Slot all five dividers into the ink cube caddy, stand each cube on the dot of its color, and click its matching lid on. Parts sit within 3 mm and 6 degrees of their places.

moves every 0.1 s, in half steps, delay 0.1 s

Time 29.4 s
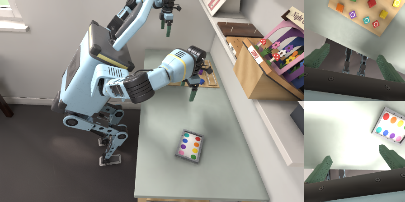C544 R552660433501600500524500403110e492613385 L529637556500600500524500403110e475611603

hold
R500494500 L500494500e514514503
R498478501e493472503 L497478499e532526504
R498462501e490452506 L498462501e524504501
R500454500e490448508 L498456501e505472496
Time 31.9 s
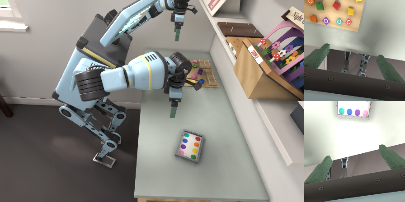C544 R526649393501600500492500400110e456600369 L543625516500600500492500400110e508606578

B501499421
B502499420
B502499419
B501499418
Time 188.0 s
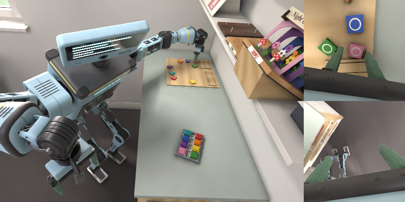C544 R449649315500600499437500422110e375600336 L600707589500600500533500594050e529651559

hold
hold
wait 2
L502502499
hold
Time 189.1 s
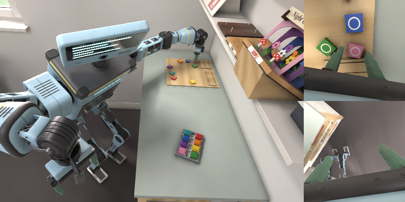C544 R449649315500600499437500422110e375600336 L600708590500600500533500594050e530651558

L501518502
L500510500
L500504500
hold
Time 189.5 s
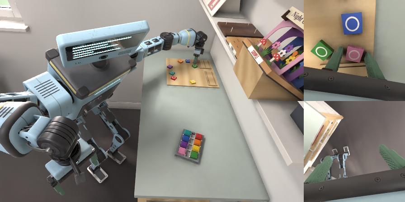C544 R449649315500600499437500422110e375600336 L600712590500600500534500594050e531652557

L500500500500500500460
L500500500500500500460
L500500500500500500460
L500500500500500500490
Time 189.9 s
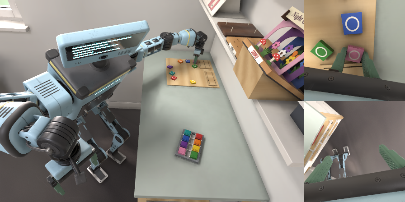C544 R449649315500600499437500422110e375600336 L600712590500600500534500594034e531652557

L500496500500500500490
L500484500500500500490
L498474496
L495474476500506500500
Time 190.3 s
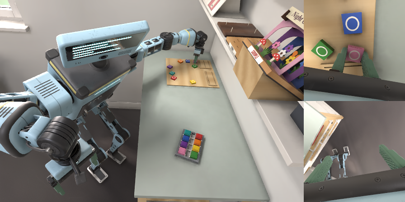C544 R449649315500600499437500422110e375600336 L600710590500600500534500594033e531652557

L487480453500510500500
L483482442500512500500
L481484428500516500500e460494534
L477486408500520500500
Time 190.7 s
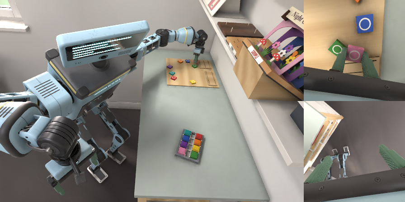C544 R449649316500600499437500422110e375600336 L598706582501600501540499592033e523649564

L475488396498522501500
L472490395499524503500
L474492394498524501500
L473494392498522501500
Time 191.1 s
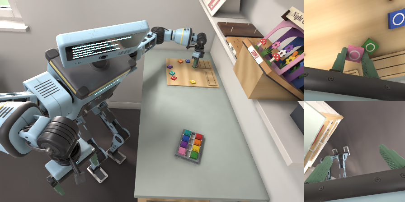C544 R449649315500600499437499422110e375600336 L593703560501600501554499584033e516648568

L473494392498522501500e507508497
L473494392501524502500
L475494391500524500500
L474496394500522500500
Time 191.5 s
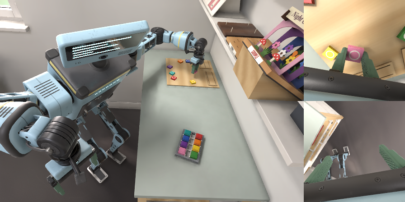C544 R449649316500600499437499422110e375600336 L587702536501600500568499573033e517648568

L473496392498524501500
L474496394498524501500
L473496392500522500500
L473496392500522500500
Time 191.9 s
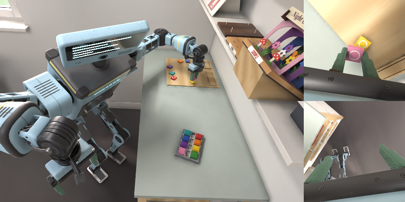C544 R449649315500600499437499422110e375600336 L581701512501600500580499560033e524649563

L474496394500524500500
L474496394500524500500
L474498394498522501500
L473498392498522501500e551508434
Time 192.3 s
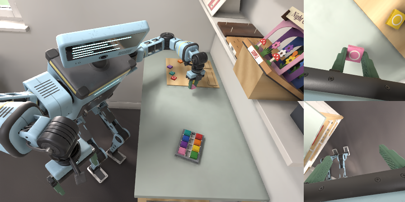C544 R449649315500600499437499422110e375599336 L575700489501600500590499545033e534651553

L471498393501524502500e550502428
L473498392500522500500
L473498392500522500500
L473498392500524500500
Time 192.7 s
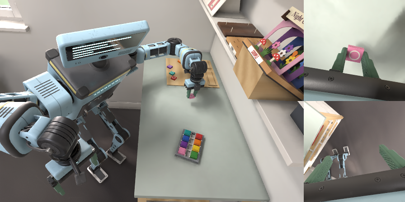C544 R449649315500600499437499422110e375600336 L570700465501600500596499529033e545653537

L471498393500524500500
L471500393497522499500
L474500394497522499500e521496403
L473500392500524500500
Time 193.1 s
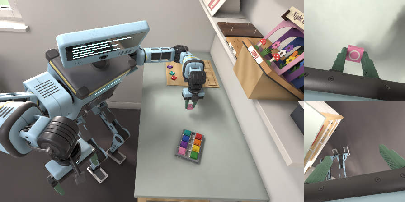C544 R449649315500600499437499422110e375600336 L564699442501600500599499511033e553654517

L473498392500522500500
L471500393500522500500
L472502395497524499500
L471502393497524499500
